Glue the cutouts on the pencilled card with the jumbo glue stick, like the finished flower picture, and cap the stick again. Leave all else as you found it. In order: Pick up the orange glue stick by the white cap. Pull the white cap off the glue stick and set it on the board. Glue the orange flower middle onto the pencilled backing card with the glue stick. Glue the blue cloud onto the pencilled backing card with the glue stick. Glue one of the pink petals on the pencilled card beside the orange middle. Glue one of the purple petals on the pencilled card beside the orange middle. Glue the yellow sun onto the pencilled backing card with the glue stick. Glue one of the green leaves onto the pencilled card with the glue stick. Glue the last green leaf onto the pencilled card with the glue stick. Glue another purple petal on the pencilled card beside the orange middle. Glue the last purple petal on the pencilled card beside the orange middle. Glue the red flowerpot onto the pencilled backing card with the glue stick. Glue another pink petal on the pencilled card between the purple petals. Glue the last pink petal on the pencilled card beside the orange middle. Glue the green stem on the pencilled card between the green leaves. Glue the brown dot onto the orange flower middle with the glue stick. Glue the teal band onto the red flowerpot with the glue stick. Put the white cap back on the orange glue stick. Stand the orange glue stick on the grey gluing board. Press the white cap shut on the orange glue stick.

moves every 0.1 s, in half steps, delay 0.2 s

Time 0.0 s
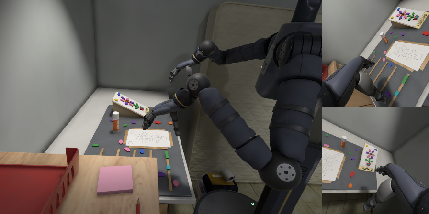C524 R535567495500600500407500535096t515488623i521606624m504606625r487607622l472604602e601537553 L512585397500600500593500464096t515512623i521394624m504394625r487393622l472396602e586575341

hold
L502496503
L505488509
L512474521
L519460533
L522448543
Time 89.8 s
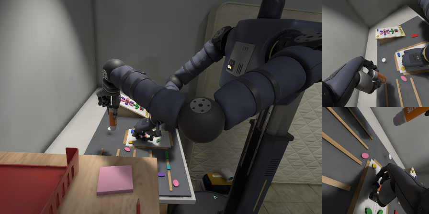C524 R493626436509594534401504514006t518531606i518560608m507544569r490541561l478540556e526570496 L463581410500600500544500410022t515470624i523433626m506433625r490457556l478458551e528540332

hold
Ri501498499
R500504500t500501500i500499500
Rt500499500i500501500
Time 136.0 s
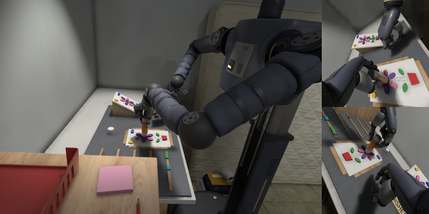C524 R511617481502600502416502446010t518530607i518564608m506544574r490541566l479539559e558525556 L493607444500600500544500410022t516469624i524432626m507432625r490457556l478458551e531555347

L504482500
L523478501
L545480502
L564490503
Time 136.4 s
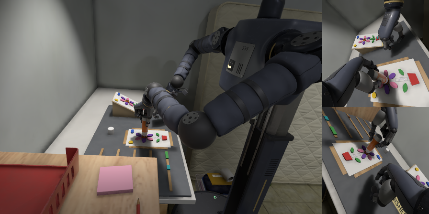C524 R510617481502600502416503446010t518530607i518564608m506544574r490541566l479539559e558525556 L493605444500600500544500410022t516469624i524432626m507432625r490457556l478458551e531555346

L575498503
L579502506
L573504507e516518496
L550512504
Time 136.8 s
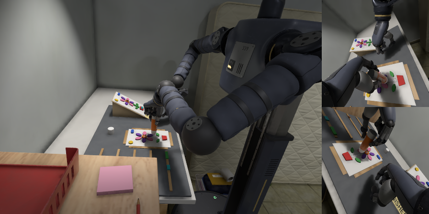C524 R511617481502600502416502446010t518530607i518564608m506544574r490541566l479539559e558525556 L506603444499600500544501410022t516469624i524432626m507432625r490457556l478458551e534557344

L526520501
L509520500
L502516499
hold
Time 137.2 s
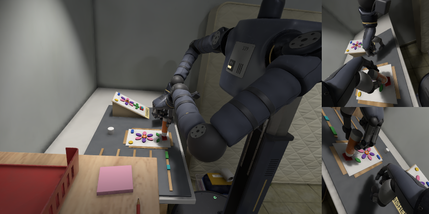C524 R511617481502600502416502446010t518530607i518564608m506544574r490541566l479539559e558525556 L517605445499600500544500410022t516469624i524432626m507432625r490457556l478458551e537561344

L500502500
L500490500
R499500498 L500478496
R494500490500502500500 L501466481
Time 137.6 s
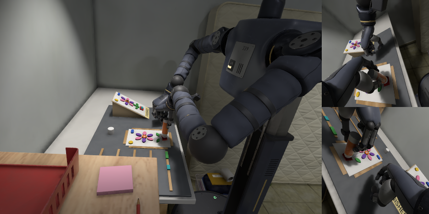C524 R511617481502600502416502446010t518530607i518564608m506544574r490541566l479539559e558525556 L518607445499600500544501410022t516469624i524433626m507432625r490457556l478458551e538562344

R487500477500506500500 L504464459
R475500459501510502500 L508474429
R463502438501512502500e469568469 L511488405
R454502423500516500500 L513496392
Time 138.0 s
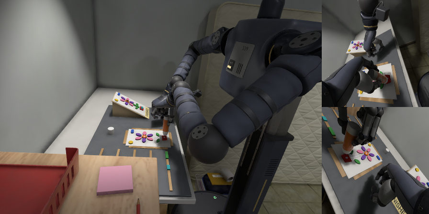C524 R509617479502600502415502447010t518530607i518564608m506544574r490541566l479539559e557528555 L518601441499600500544500410022t516469624i524433626m507432625r490457556l478458551e537559339

R454502414500518500500 L512498390
R468502406498520501500 L513496392
R482502402499520503500 L513496392e561446408
R500504402501518502500 L513496392
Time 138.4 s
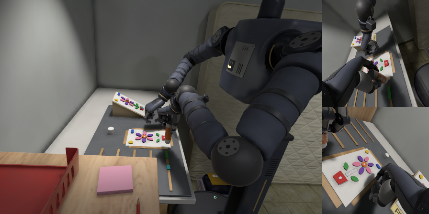C524 R499617460502600501409502459010t518530607i518564608m506544574r490541566l479539559e548551541 L521599415499600500544501410022t516469624i524432626m507432625r490457556l478458551e551551312

R513504401501518502500 L513496392
R528504404499520503500e488572406 L512496390
R543504409498520501500 L511496393
R558504419500520500500 L511496402
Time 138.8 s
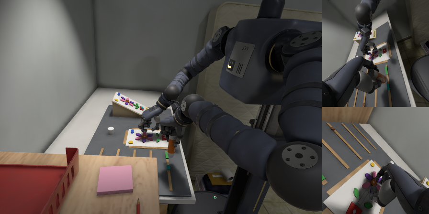C524 R498618441501600501404501471010t518530607i518564608m506544574r490541566l479539559e544565526 L523598394499600500544501410022t516469624i524432626m507432625r490457556l478458551e563541298

R568504429500520500500 L510498412
R567504439499518503500 L508498436
R559506451501516502500e526532437 L504498463t501475491m499513495
R538512469500510500500e516518459 L502500483
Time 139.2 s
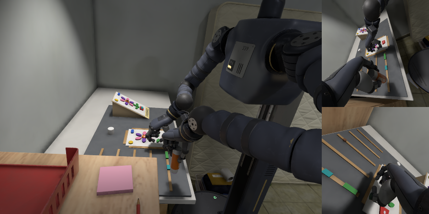C524 R510619422501600500401501487010t518530607i518564608m506544574r490541566l479539559e546579506 L525597372499600500544501410022t516469624i524433626m507432625r490457556l478458551e580528288

R517518486
hold
hold
R500500500
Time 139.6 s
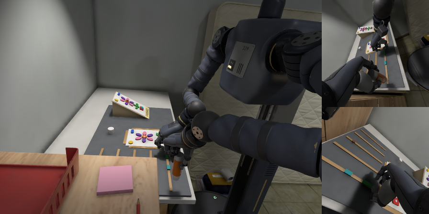C524 R519621415500600500400500495010t518530607i518564608m506544574r490541566l479539559e551583497 L526597367500600500544501410022t516469624i524433626m506433625r490457556l478458551e584525286

hold
hold
hold
R500512500500498500500
R500524500
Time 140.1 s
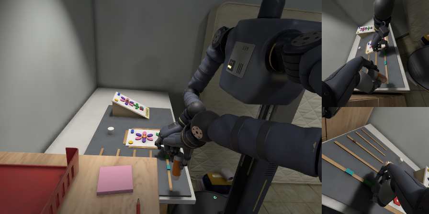C524 R519622414500600500400500494010t518530607i518564608m506544574r490541566l479539559e551584497 L526597367500600500544500410022t516469624i524433626m506433625r490457556l478458551e584525286

R501526502
R501520502t500504500i500496500
R500512500t500505500i500495500
R502506499i501495500
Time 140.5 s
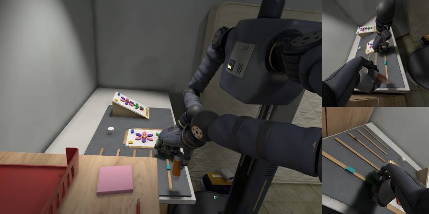C524 R519627415500600500400500493009t518530607i518564608m506544574r490541566l479539559e552584497 L526597367500600500544500410022t516469624i524433626m506433625r490457556l478458551e583525286

Ri501495500
Rt500501500i501495500
Rt500498499i500499499
Rt500499498i500499498m500500498r500500499l500500499
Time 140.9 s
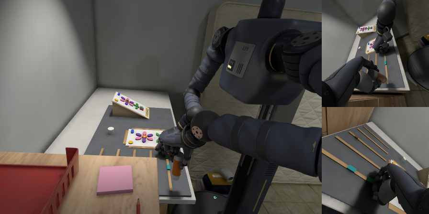C524 R520628414500600500400500493002t518534607i519558608m506544574r490541566l479539559e552584497 L526597367500600500544500410022t516469624i524433626m506433625r490457556l478458551e583525286

Rm500500497r500500497l500500498
Rt500502499i500497499m500500497
Rt500502500m500500497r500500497l501500498
hold
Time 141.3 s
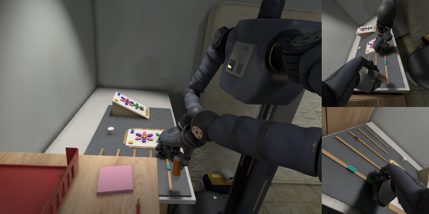C524 R520628414500600500400500493003t517533605i519557607m506544572r490541564l478539558e552584497 L526597367500600500544500410022t516469624i524433626m506433625r490457556l478458551e583525286

R498496501m500500498l500501498
R498492501r499501499
R500488500
R500484500
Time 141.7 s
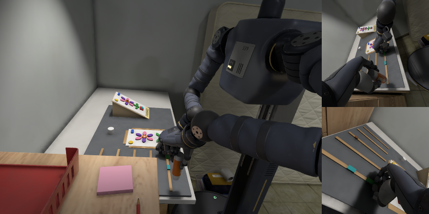C524 R519627414500600500400500493002t517534606i518557608m507544570r490541562l479540556e552584497 L526597367500600500544500410022t516469624i524433626m506433625r490457556l478458551e583525286

R500478500
R499472503500498500500
R496476509500486500500e480488521
R492484518500474500500
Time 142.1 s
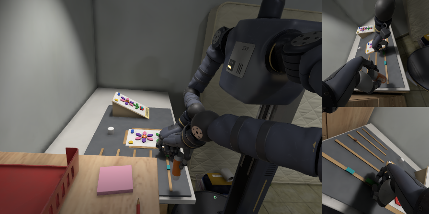C524 R520623415500600500400500493002t517534606i518557608m507544569r490541561l478540555e552584497 L526597367500600500544500410022t516469624i524433626m506433625r490457556l478458551e583525286

R488492523500468500500
R489498525500464500500 Lt503475490
R489500525500464500500
R489500525500464500500
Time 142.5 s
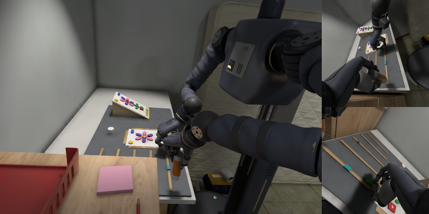C524 R517620418499600500404500473002t518534606i518557608m507544569r490541561l478540555e547580505 L526597367500600500544500410022t516469624i524433626m506433625r490457556l478458551e584525286

R489498525500462500500
R487500526500462500500e473450554
R487500526499464498500
R487500526499464498500
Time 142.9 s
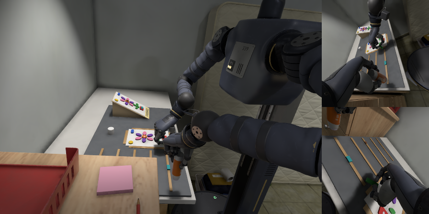C524 R515620424499600500415500447002t518534606i518557608m507544569r490541561l478540555e543572517 L526597367500600500544500410022t516469624i524432626m506433625r490457556l478458551e584525286

R489500525500462500500 L500500500
R487498526500462500500
R487500526500464500500
R487500526498464501500
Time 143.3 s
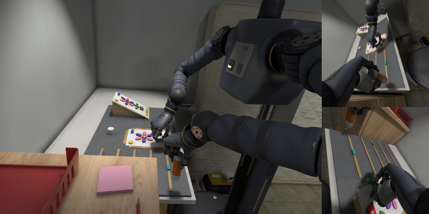C524 R512620430499600500434500425002t518534606i518557608m507544569r490541561l478540555e538561526 L526597367500600500544500410022t516469624i524432626m506433625r490457556l478458551e583525286

R489500525499464498500
R489500525499462498500
R489500525500462500500
R487500526500464500500
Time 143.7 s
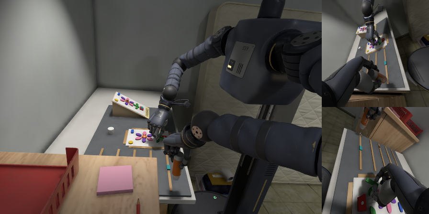C524 R509620436500600500461500408002t518534606i518557608m507544569r490541561l478540555e532547534 L526597367500600500544500410022t516469624i524432626m506433625r490457556l478458551e583525286

R488500523500462500500
R489500525500462500500
R489500522500464500500
R492502518502466499500
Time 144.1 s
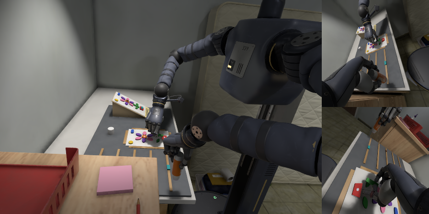C524 R507620441499600500485500401002t518534606i518557608m507544569r490541561l478540555e528540535 L526597367500600500544500410022t516469624i524432626m506433625r490457556l478458551e583525286

R494506515502476499500e481482490
R494512510500488500500
R497508506
R502504503499498498500
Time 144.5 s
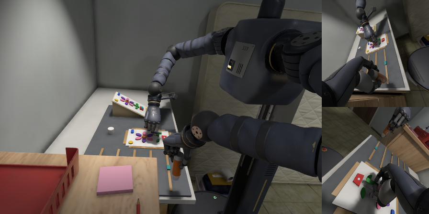C524 R505621445499600500506500400002t518534606i518557608m507544569r490541561l478540555e523533534 L526597367500600500544500410022t516469624i524432626m506433625r490457556l478458551e583525286

hold
R500500500500500500500
hold
hold
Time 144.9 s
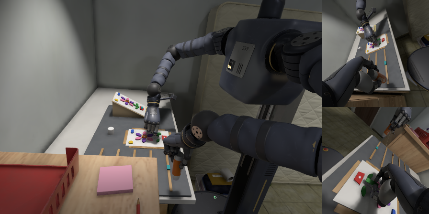C524 R505622445500600500507500400002t518534606i518557608m507544569r490541561l478540555e523533533 L526597367500600500544500410022t516469624i524432626m506433625r490457556l478458551e583525286

hold
R502508499504502500500
R503516498509504500500 Lt501475491i498515496
R501522497507504501500
R501524497505502502500
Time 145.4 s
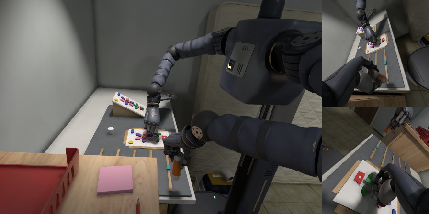C524 R505623445500600502506502400002t518534606i518557608m507544569r490541561l478540555e522534533 L526597367500600500544500410022t516469624i524432626m506433625r490457556l478458551e583525286

R500518500503502501500
R500510500
R500506500
hold
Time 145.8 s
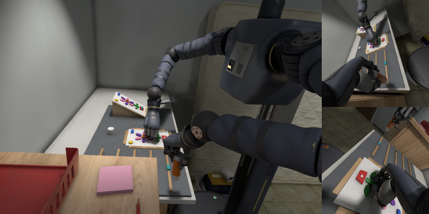C524 R505627445500600505504505400002t518534606i519557608m507544569r490541561l478540555e521536531 L526597367500600500544500410022t515470624i524433626m506433625r490457556l478458551e583525286

R500500500i500499500
Rt500499500i500501500
R500498500t500498500i500502500
R500494500t500499500i500501500
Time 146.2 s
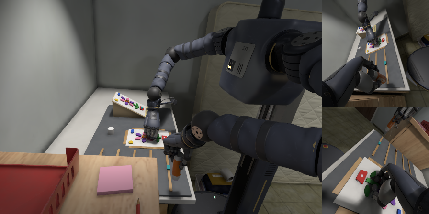C524 R505628445500600505504505400002t518534606i518557608m507544569r490541561l478540555e521536531 L526597367500600500544500410022t515470624i524433626m506433625r490457556l478458551e583525286

R500484500t500494500i499507500m500500502r500500502l500500501
R501474497t500496500i499507500r500499503l501499503
R496466481m500500502
R491464459m500500502r500500502l501499503
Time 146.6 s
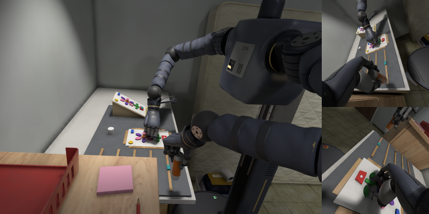C524 R505625445500600505504505400008t518530606i518561608m507544570r490541562l478540556e521536531 L526597367500600500544500410022t515470624i524433626m506433625r490457556l478458551e583525286

R484474426498498501500m500500503r500500502
R477488403497498499500e450516427 Lt503474490i497514495
R477496394
R476496392498498501500
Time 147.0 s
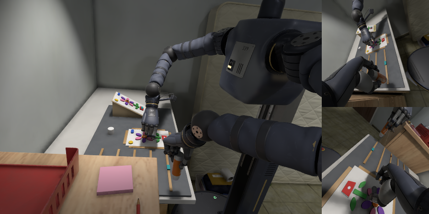C524 R501619430500600504505504400011t518528606i518565608m507544574r490540566l479539559e514536522 L526597367500600500544500410022t515470624i524433626m506433625r490457556l478458551e583525286

R476494392497498502500
R477494394
R479496393497500499500
R478494391496500500500e480510399
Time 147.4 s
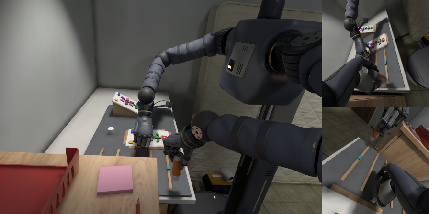C524 R496618406500600503506503400011t518528606i518565608m507544574r490540566l479539559e506541501 L526597367500600500544500410022t516470624i523433625m506433625r490457556l478458551e583525286

R477496394e486506398
R476496396497498502500e494508400
R479502411e503512411
R484508431e510514428
